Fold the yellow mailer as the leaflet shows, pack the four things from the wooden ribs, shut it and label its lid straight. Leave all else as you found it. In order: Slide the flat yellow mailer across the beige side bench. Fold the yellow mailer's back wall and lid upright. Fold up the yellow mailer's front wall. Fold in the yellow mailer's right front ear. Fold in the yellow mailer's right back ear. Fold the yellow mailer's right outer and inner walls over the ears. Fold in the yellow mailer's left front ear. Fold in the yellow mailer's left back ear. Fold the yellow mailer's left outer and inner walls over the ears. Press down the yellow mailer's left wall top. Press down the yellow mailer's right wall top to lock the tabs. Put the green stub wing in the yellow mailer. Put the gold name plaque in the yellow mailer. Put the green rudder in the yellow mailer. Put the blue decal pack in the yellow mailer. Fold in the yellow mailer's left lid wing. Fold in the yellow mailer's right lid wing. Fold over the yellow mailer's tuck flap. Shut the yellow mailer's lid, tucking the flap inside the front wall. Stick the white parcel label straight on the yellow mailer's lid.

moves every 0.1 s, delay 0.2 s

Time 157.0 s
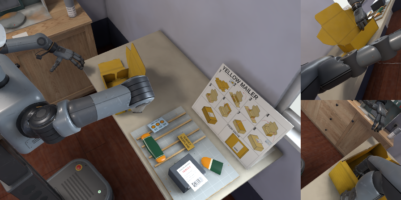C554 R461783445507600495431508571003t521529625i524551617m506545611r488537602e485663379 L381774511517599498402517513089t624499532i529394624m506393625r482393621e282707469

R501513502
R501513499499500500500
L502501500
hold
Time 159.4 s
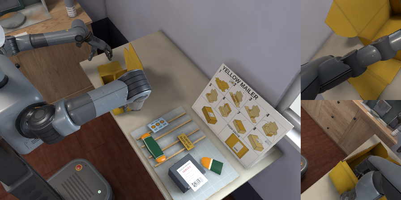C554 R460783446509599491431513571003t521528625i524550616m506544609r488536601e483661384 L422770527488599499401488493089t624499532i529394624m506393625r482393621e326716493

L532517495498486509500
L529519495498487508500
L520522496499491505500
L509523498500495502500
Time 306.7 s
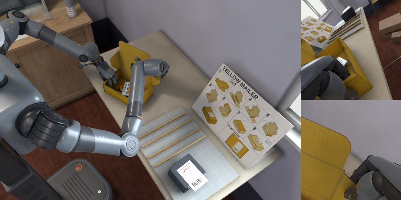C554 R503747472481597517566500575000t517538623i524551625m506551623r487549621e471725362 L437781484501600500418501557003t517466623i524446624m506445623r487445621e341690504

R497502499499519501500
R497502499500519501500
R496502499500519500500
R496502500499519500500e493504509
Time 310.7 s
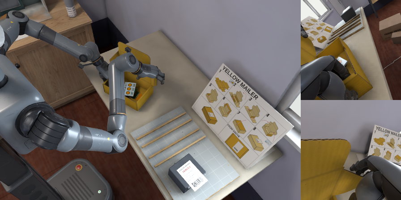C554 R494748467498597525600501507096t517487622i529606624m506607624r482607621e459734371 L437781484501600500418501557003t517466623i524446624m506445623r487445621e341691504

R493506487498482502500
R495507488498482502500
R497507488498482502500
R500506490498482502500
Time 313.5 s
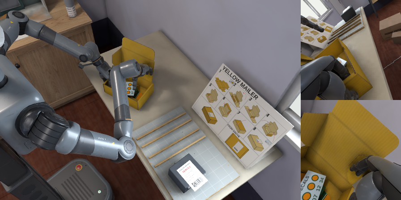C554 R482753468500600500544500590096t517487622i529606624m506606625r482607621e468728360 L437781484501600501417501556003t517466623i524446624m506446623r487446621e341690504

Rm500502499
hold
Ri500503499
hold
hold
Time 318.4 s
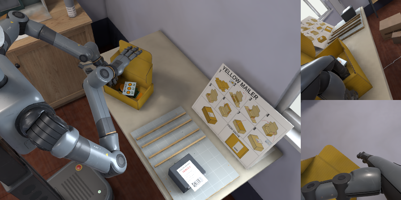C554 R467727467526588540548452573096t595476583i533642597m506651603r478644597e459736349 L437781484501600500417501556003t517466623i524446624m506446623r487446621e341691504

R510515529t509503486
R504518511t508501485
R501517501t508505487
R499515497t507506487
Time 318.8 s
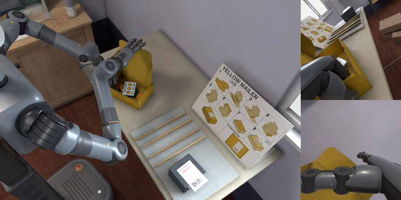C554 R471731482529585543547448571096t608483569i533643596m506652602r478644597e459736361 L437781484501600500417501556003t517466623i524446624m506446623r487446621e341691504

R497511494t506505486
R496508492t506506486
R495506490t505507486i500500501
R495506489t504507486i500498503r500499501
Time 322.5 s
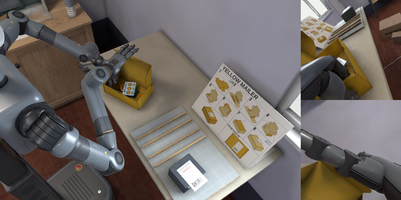C554 R462728469528586543547448572096t624502533i533642597m506652603r478643597e456738352 L437781484501600500417501556003t517466623i524446624m506446623r487446621e341691504

Rt414494560i498484509m500485504r501489505
Rt426504534i499492504m500494501
hold
Rr500499500
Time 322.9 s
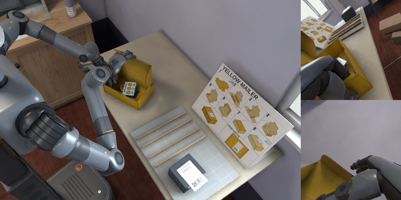C554 R462728469528586543547448572096t552480615i529610622m506610624r482608621e456738351 L437781484501600500417501556003t517466623i524446624m506446623r487446621e341691504

Rt490502500
Rt494501500
hold
hold
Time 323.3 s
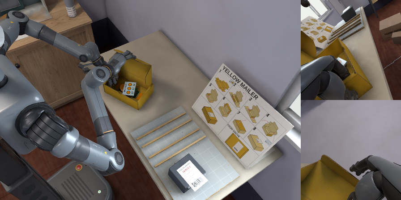C554 R462728469528586543547448572096t519487622i529604624m506607625r482607621e456738351 L437781484501600500417501556003t517466623i524446624m506446623r487446621e341691504

R511494513493500504500t500512502i500495501m500495500r500495500
R519486523486500509500t500518502i499490501m500489500r501490500
R521483528483500511500t500517501i499490500m500488500r501489500
R519485526484500510500t500512500i499492499m500488500r501489500
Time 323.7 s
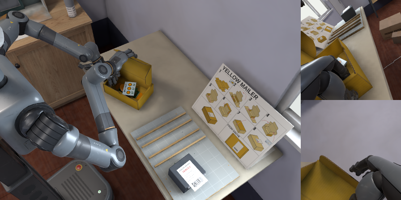C554 R465725472525589538549455575093t517493623i528600625m506605625r482604621e458737355 L437781484501600501417500556003t517466623i524446624m506446623r487446621e341691504

R513496517489500507500t500511500i499493499m500488500r501489500
R507510507494500504500t500514500i499489500m500488500r501489500
R500519496500500500500t500509500i499489500m500488500r501489500
R494522488505500496500i499489500m500488500r501488500
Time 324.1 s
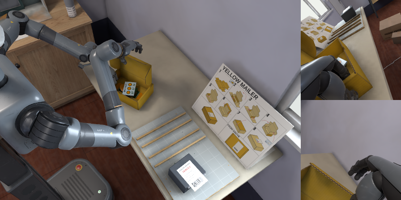C554 R471722479512597519553477582062t517510624i527589625m506589625r484589621e463729374 L437781484501600500417501557003t517466623i524446624m506446623r487446621e341691504

R492526485510500494500t500502500i499490500m500490500r501489500
R493528486513500492500i500499500m500499500r500495500e488518455
R496529491515500491500t499502500m500503500r500496500
R499529497516500490500t499500500i500497500m500499500r500496500
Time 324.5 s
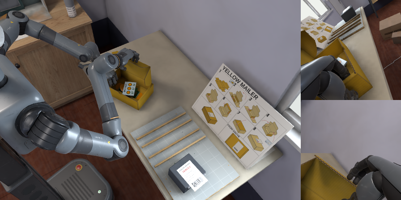C554 R467731474518594529551466579041t517518624i526576625m506576625r485576621e460734364 L437781484501600500418501557003t517466623i524446624m506446623r487446621e341691504

R502529502516500490500t500504499i499493499m500495499r501494500
R504529505515500490500m500494500
R506529508515500491500t501505499i499494499m500495500r500502500e476511484
R507528510514500491500t500505499i500494499m500496500e477510491
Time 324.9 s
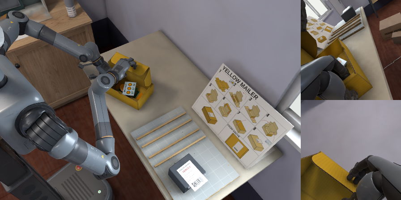C554 R467740473533580550544440567038t517520623i526575625m506576624r485571621e452741348 L437781484501600501417501557003t517466623i524446624m506446623r487446621e341691504

R506521508508499495500t500505499i500494499m500496499e485507497
R504512505502499499500t499497501i500501500m500500501e494503500
Ri500503501m500501501e499500501
Ri500504501
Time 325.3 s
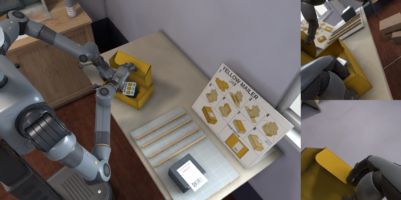C554 R468747475541566563536425556029t517526622i526570624m506572624r485573621e443745344 L437781484501600501417501556003t517466623i524446624m506446623r487446621e341691504

Ri500501501
hold
Ri500499500
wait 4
Rm500498499
hold
hold
Rm500500501
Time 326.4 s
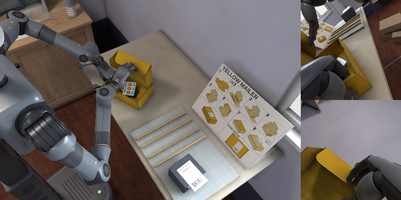C554 R468747475541566563536425556036t516521624i526573625m506574625r485573621e443745344 L437781484501600500417501556003t517466623i524446624m506446623r487446621e341691504

R502502502499500501500m500501500
R499494496494501504500m500501500
R495486489488501508500
R494481489484500510500
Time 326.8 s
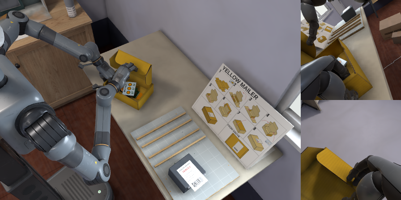C554 R468747475540568562537427557036t516521624i526574625m506573624r485573621e443745344 L437781484501600500417501556003t517466623i524446624m506446623r487446621e341691504

R496478493484500510500
R500476499485500509500e523489524
R503475505485500509500
R505473510486500508500
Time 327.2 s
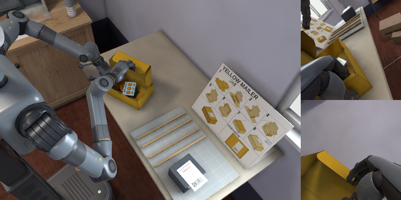C554 R465738470529584545546446570036t516521624i526573625m506574624r485573621e449742346 L437781484501600500417501556003t517466623i524446624m506446623r487446621e341691504

R507474512489500507500
R506485508493500505500
R503496504
hold
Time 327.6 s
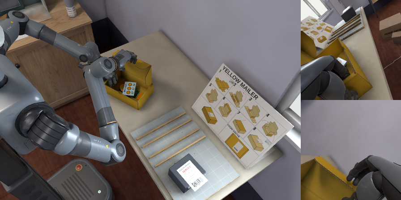C554 R466728472520593531551463578036t516521624i526573625m506574624r485573621e457737361 L437781484501600500417501556003t517466623i524446624m506446623r487446621e341690504

hold
R517492494500499500500t500497500i500503500m500502500r500502500 L500507501t503475490i499514494m500505497r500503499
R531483488500497500500t500494500i501505500m500505500r500505500 L502502502t501491497i500505498m500502499r500501500
R533486492500493500500 L503502502t500501500i500500499m500499500r500499500
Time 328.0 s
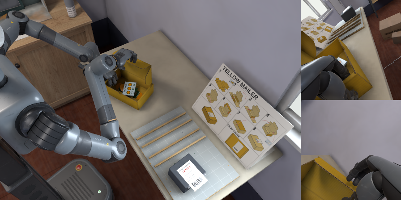C554 R466727472519594529551466579036t516521624i526573625m506574624r485573621e458736363 L437781484501600500417501557003t517466623i524446624m506446623r487446621e341691504

R526494500500488500500 Lt500501500i500499500
R522499506500485500500 Lt500501500i500498500m500498500r500498500
R520501509500483500500 Lt500501499i500497500m500497500r500497500
R520503509500483500500 Lt500504500i501492500m500493500r499492500
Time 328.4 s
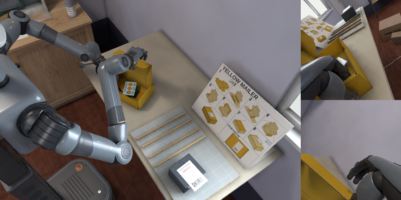C554 R479722469514594531540466585046t516515624i526578625m506578624r485578621e463733358 L438781485500600500418500557007t517469623i524445624m506444623r487445621e341690505

R520503508500483500500 L500497500t500511500i501484500m500488501r499486500
R520503508500483500500 L498479498500499500500t500515500i502482500m500483501r498482500
R519502508501483500500 L495460497500498500500t500513501i501485501m500484501
R519502508501483500500 L487456499500496500500r499490500
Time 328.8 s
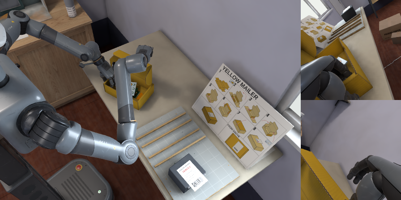C554 R488723473506594533517467593047t516515624i526578625m506578624r485578621e470727356 L438780485500600500417500556024t517475623i525433624m506435624r486434621e341690505

R519502507500483500500 L479462501500493500500
R519502508500483500500 L471470504500490500500i500499500
R518502507500484500500 L467476507499488499500
R511501504500490500500 L475477510499487497500
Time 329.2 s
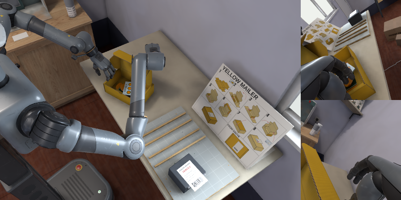C554 R496724477497594534492466594047t516515624i526578625m506578624r485578621e476719358 L431762485501600501413500549047t517485624i526422625m506422625r485422621e331680505

L488475513499486496500
L500473514499485494500
R500501499500500500500 L509472514499485492500
L513471515499486491500
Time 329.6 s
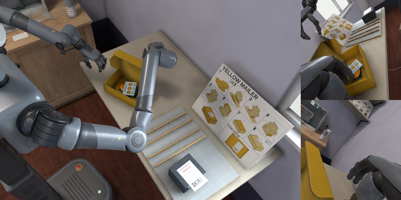C554 R500724478493594533480466592047t516515624i526578625m506578624r485578621e478714363 L423751490506600500405505530047t517486624i526422625m506422625r485421621e316671501

L513472516499486491500
L512472517499485491500
L511471516499485491500
L511471516500485491500
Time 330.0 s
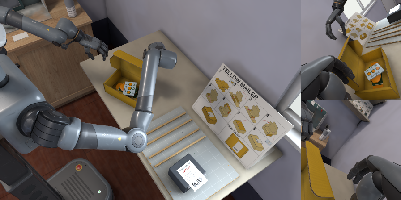C554 R500724478493594533480466592047t516515624i526578625m506578624r485578621e478714362 L429738497519598501402518508047t517486624i526422625m506422625r485421621e311669499

L513473515500485491500e498504499
Re501498498 L520479515499488493500
L528485515499491495500
L538492514500495497500
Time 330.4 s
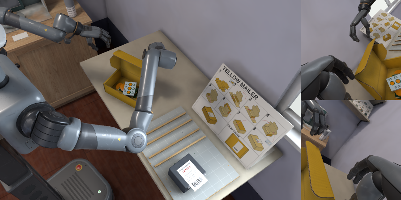C554 R500724478493594533480466592047t516515624i526578625m506578624r485578621e478715363 L434727503529595505405530489047t517486624i526422625m506422625r485421621e309670498

L541500512
L528501507
L510501502
hold
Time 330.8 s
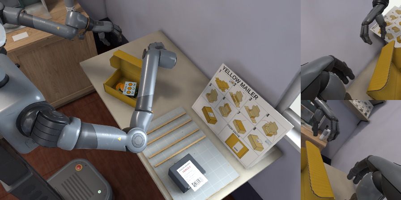C554 R500724478493594533480466592047t516515624i526578625m506578624r485578621e479714362 L451723509533594507408534480047t517486624i526422625m506422625r485421621e321677503

hold
hold
hold
R501500500 L501500500
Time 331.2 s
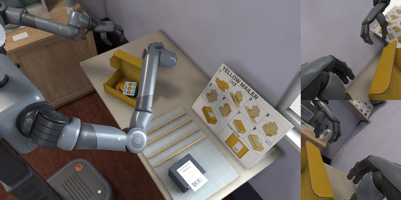C554 R499724478493594533480466592047t516515624i526578625m506578624r485578621e479714362 L451723509533594507408534480047t517486624i526422625m506422625r485421621e323678504

R499499498 L499499499
L498499498
hold
hold
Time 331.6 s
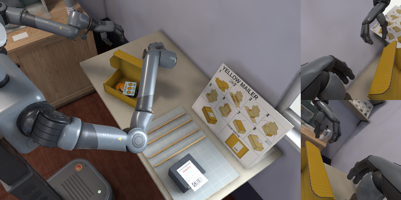C554 R500724478493594533480466592047t516515624i526578625m506578624r485578621e479714362 L452723509533594507408534480047t517486624i526422625m506422625r485421621e323678504

hold
R500517499 L500518499
R499534497500501500500 L500535498500501500500
R499542496 L500542499
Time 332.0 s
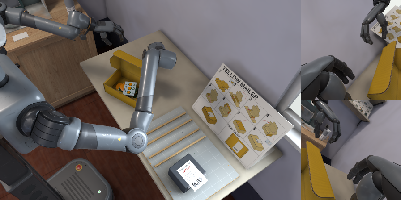C554 R500724478493594533480466592047t516515624i526578625m506578624r485578621e479714362 L452724509533594507408534481047t517486624i526422625m506422625r485421621e323678504

R498539498 L501538498
R492525501 L505524494
R487508503 L510508490
R485500505 L512501488
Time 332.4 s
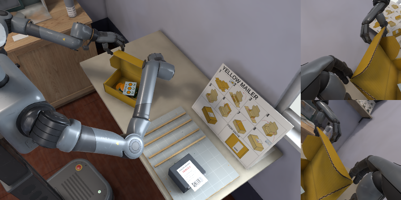C554 R498741477493594533481466592047t516515624i526578625m506579624r485578621e475720359 L452741508533594507408534481047t517486624i526422625m506422625r485421621e324688503

R485501504 L511501487
R487505497t501500500 L504504486t500499500
R490510490 L496509486
R491512487 L491512486
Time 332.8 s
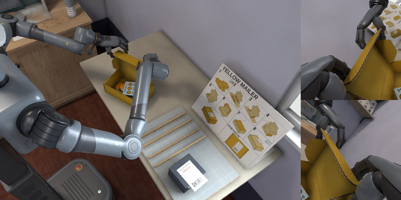C554 R492742478493594533481466592047t515514623i526578625m506579624r485578621e473722359 L456742503533594507408534481048t516486624i526422625m506422625r485421621e328693503

R491512486t501501500 L491513486t501498499
R493514488 L493515488
R494517491t501502500 L494517491t502499499
R495519493 L495518493
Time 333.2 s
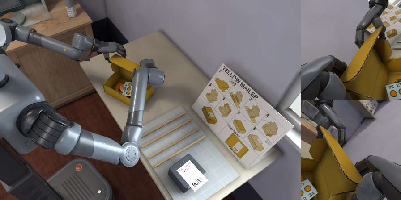C554 R488747473493594533481466592048t517514623i526579625m506579624r485578621e471725353 L453747497533594507408534481047t516485623i526421625m506422625r485421621e326698501

R495519493 L496519493t501499500
R496519494500500500500 L497519494
R496520495i500499499 L497519495t500499501
R497521495 L497521495
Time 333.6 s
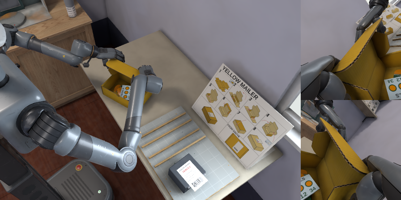C554 R486755470493594533481466592047t517515624i526579625m506579624r485578621e468728349 L451755494533594507408534481047t517485623i526421625m506422625r485421621e324704498

R499526497 L498525497i500502500
R501515500i500498500 L501513500
L500505501
Li500503499
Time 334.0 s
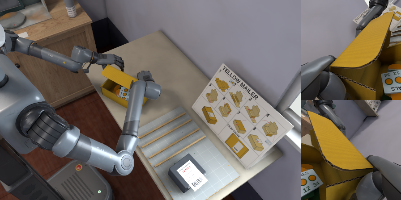C554 R485763468493594534482466592047t517515624i527579624m506579624r485578621e466730347 L449762492533594507408534481047t517485624i527420625m506422625r485421621e323710495

hold
Ri500497500
Li500503500
R501501500502500498500 L500501500502500499500e499502499
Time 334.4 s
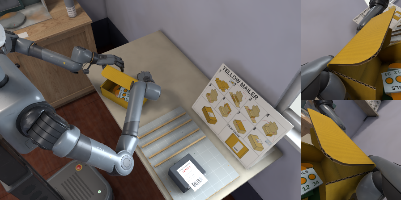C554 R485763468493594534482466592047t517515624i526579624m506579624r485578621e465731346 L449763492533594507408534481047t517485624i526421624m506422625r485421621e323710495

R500503500505500496500 L500503499505500496500e496509494
R499503499508500495500i500498500 L500504498508501494500
R499503498510500493500i500498501 L499503498510500493500
R499503498512500492500i500499501 L499503498512500493500
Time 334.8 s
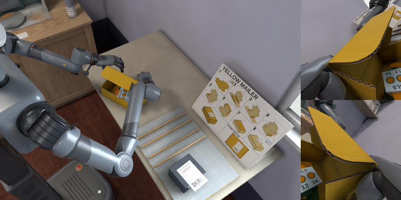C554 R485764468496592538480462590046t517515624i526578624m506579624r485578621e464731345 L449763492537592511409538483046t517485624i526423624m506422625r485421621e322712494

R498503497513500491500t500501500 L499503498513500492500
R498502497514500491500i500501499 L498502497514500491500t500499499i500499500
R498501497515500491500t499501500i500502499 L498501497514500490500i500498500
R498501498511500493500 L498502498511500493500
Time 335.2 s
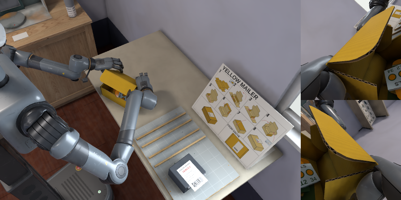C554 R485765467506586551476451584046t517515624i526576625m506579624r485578621e460734340 L449764491546586525413549490046t517485624i526424624m506422625r485421621e318723485

Ri500501500
hold
R501501501
hold
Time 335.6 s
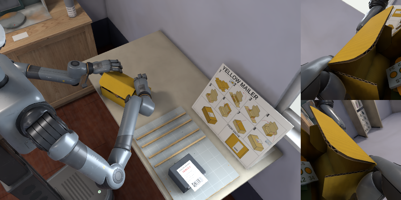C554 R484765467513577563471442576046t517515624i526578624m506579624r485578621e457735336 L449764491553576536419558498046t517484623i526422624m506422625r485421621e315733473

Rt499499500i500501500r500501500 Lt499500501
R503488496t499494500i500505500m500505500r499505500 Lt499501501
R506469488t499493500
R502457485500501500500t500494500
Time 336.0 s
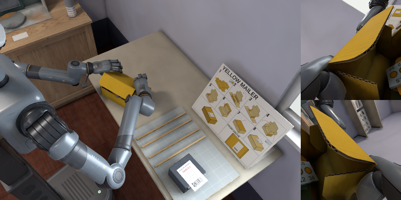C554 R485764467513577563471442576047t517515624i526578624m506579624r485579621e457735336 L449764491553576536419558498045t517484623i526422624m506422625r485421621e315733474

R493455488499502501500t501498500
R483465494497505503500r500501500
R476477500495509505500 Lt500502500
R473486504493512507500
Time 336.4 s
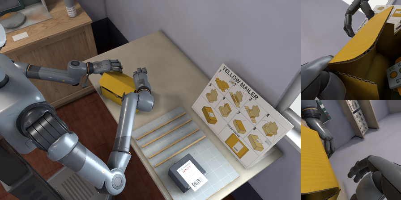C554 R484747461514577562473443578057t517509624i527583624m506583624r484583621e458733330 L449764491553577536418558498045t517484624i526422624m506422625r485421621e315732474

R471490505491514508500
R470492505491515508500
R470493505491515507500
R470494505491514508500 Lt499503500
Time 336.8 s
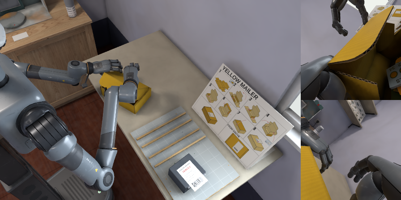C554 R471741462515585550494451587057t517509624i527583624m506583624r484584621e446742337 L449764491553577536419558498046t517484624i526422624m506422625r485421621e315732474

R470494505491514508500
R470494504490514508500
R471495504491513507500e494502526
R476500503493511506500e506498517
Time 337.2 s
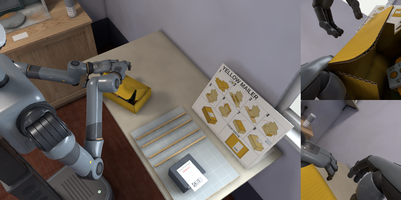C554 R458738464513593534519463591057t517509624i527583624m506583624r484584621e434748349 L449764491554576536419558498046t517484624i526422624m506422625r485421621e315732474

R483507502494509505500e510497509
R490514502496506503500e507498502
R495521502498502502500e501500494 Lt499503500
R499525503498500502500
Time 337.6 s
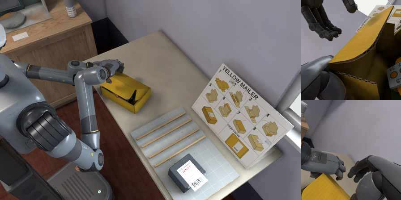C554 R449739465510597524535474590057t517509624i527583624m506583624r484584621e434748357 L449764491554576536419558498046t517484624i526422624m506422625r485421621e315733474

R501526504496500502500 Lt499504500
R502519503496500501500
R501508502
hold
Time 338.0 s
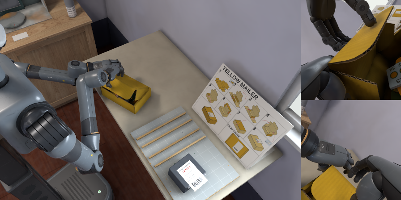C554 R448750466508598518538480590057t517509624i527583624m506583624r484584621e434748355 L449764491554576536419558498046t517485623i526422624m506422625r485421621e315733474

hold
hold
Rt500501500 L499500502
L493494512499502500500
L488489523498506501500
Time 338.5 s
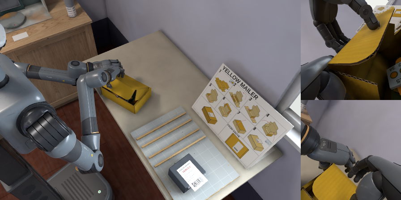C554 R448751466508598517538481591057t517510624i527583624m506583624r484584621e434748356 L449764491554576536419558498046t517485623i526422624m506422625r485421621e315733474

L491492522497511503500t499502500
Rt499500500 L496498517495515504500t500498500
L499502514494516505500
L500503513493516505500
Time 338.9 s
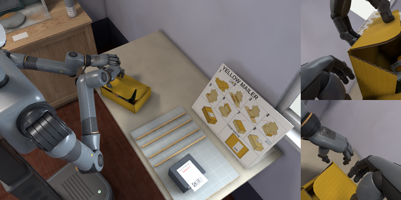C554 R448751466508598517538481591057t517510624i527583624m506583624r484584621e434748356 L445761498555579527417556506049t516488623i526422624m506422625r485421621e312725481

L500502513493517505500
Ri500500501 L499502514494517505500
L499503514494516505500
L501504513493516505500
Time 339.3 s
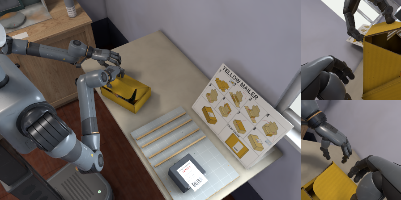C554 R448751466508598518538481591057t516510624i527583624m506583624r484584621e434748356 L445763503553585505417551522047t516486624i526422624m506422625r485421621e316712492

L502504512493516505500
Rt501500500 L504505511494516504500
L512512510494512501500
L521520507495508498500
